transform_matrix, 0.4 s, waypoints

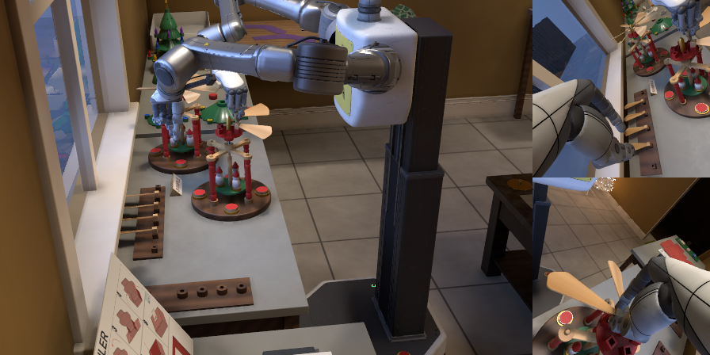R 435 -40 294, 0 -1 -100, -43 90 -1, 2, tips 17 38 134, 17 63 135, 7 49 68, -11 47 60. L 615 259 372, 0 0 -100, -34 94 0, 9, tips 15 -32 135, 16 -68 135, 7 -47 80, -11 -43 71. Base. Camera 543 1747 1015, -9 -88 -47, -99 12 -2
right matrix: -0.903 -0.430 0.002 0.435 -0.430 0.903 -0.012 -0.040 0.003 -0.012 -1.000 0.294; gripper: 0.002; thumb: 0.017 0.038 0.134; index: 0.017 0.063 0.135; middle: 0.007 0.049 0.068; ring: -0.011 0.047 0.060
left matrix: -0.939 -0.344 -0.001 0.615 -0.344 0.939 -0.002 0.259 0.001 -0.002 -1.000 0.372; gripper: 0.009; thumb: 0.015 -0.032 0.135; index: 0.016 -0.068 0.135; middle: 0.007 -0.047 0.080; ring: -0.011 -0.043 0.071
base: 0.000 0.000 0.000

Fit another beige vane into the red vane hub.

right matrix: -0.903 -0.429 0.003 0.435 -0.429 0.903 -0.011 -0.039 0.002 -0.012 -1.000 0.289; gripper: 0.000; thumb: 0.017 0.049 0.131; index: 0.019 0.054 0.131; middle: 0.007 0.048 0.068; ring: -0.011 0.046 0.060
left matrix: -0.939 -0.344 -0.001 0.615 -0.344 0.939 -0.002 0.259 0.001 -0.001 -1.000 0.372; gripper: 0.010; index: 0.016 -0.069 0.135; middle: 0.006 -0.047 0.079
